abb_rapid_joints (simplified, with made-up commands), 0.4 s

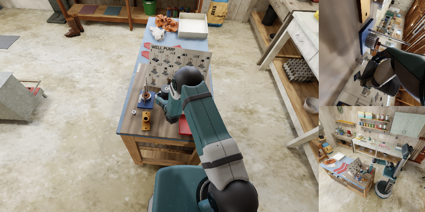R joints -22 70 104 -64 -73, 642 203 96, 85 -28 -44, 31 95 1, 62, tips 16 8 124, 22 85 125, 4 84 125. Torso joints 806. Base. Head 6 56. Camera 11 180 925, 56 6 -83, 10 -100 0
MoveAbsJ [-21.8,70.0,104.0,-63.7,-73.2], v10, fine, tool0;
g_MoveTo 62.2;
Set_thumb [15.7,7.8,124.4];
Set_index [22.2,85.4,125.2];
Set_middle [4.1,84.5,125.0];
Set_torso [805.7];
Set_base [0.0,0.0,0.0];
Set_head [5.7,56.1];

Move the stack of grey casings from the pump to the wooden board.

MoveAbsJ [-20.2,79.5,97.4,-66.3,-73.5], v200, fine, tool0;
g_MoveTo 47.6;
Set_thumb [16.4,35.1,120.5];
Set_index [21.1,67.8,123.3];
Set_middle [4.3,74.6,123.3];
Set_head [5.7,56.0];
